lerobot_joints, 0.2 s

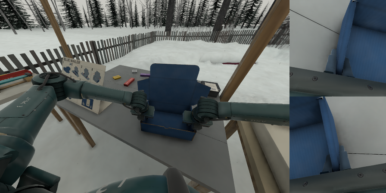R joints 97 37 -112 113 -117 69 -96, 480 -133 34, 40 -3 -92, 1 -100 3, 9. L joints 89 37 -104 114 -121 72 -95, 476 112 28, 41 -3 -91, 0 -100 3, 9. Torso joints 300. Base. Head 14 37. Camera 112 22 462, 77 20 -61, 25 -97 0
{"right_j1.pos": 97.5, "right_j2.pos": 36.5, "right_j3.pos": -112.3, "right_j4.pos": 113.5, "right_j5.pos": -116.5, "right_j6.pos": 68.8, "right_j7.pos": -96.4, "right_grip.pos": 8, "left_j1.pos": 88.8, "left_j2.pos": 36.6, "left_j3.pos": -103.5, "left_j4.pos": 113.6, "left_j5.pos": -121.2, "left_j6.pos": 72.1, "left_j7.pos": -95.0, "left_grip.pos": 8, "t1.pos": 300.1, "forward.pos": 0.0, "left.pos": 0.0, "turn_left.pos": 0.0, "pan.pos": 14.4, "tilt.pos": 37.4}

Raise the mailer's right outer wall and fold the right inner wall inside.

{"right_j1.pos": 96.4, "right_j2.pos": 37.3, "right_j3.pos": -112.2, "right_j4.pos": 113.0, "right_j5.pos": -116.4, "right_j6.pos": 66.5, "right_j7.pos": -97.9, "right_grip.pos": 4, "left_j1.pos": 88.1, "left_j2.pos": 35.6, "left_j3.pos": -104.3, "left_j4.pos": 112.3, "left_j5.pos": -121.1, "left_j6.pos": 72.4, "left_j7.pos": -95.4, "left_grip.pos": 4, "t1.pos": 299.8, "forward.pos": 0.0, "left.pos": -0.1, "turn_left.pos": 0.0, "pan.pos": 14.4, "tilt.pos": 37.4}
